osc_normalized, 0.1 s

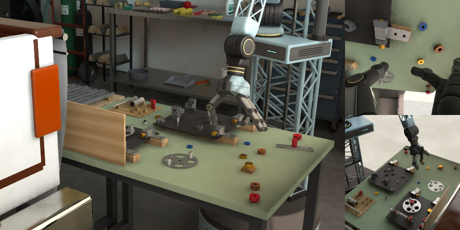R 630 367 89, 25 13 -96, -46 89 0, 56, tips 0 -49 175, 30 124 157, 0 31 161, -30 124 157. Base. Camera 1804 1549 674, -59 -75 -32, -79 61 2

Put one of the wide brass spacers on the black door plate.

[0.005, 0.027, -0.004, -0.010, 0.015, 0.013, 0.41, 0.000, 0.022, -0.027, 0.000, 0.000, 0.000, 0.000, 0.000, 0.000, 0.000, 0.000, 0.000, 0.000, 0.000, 0.000]
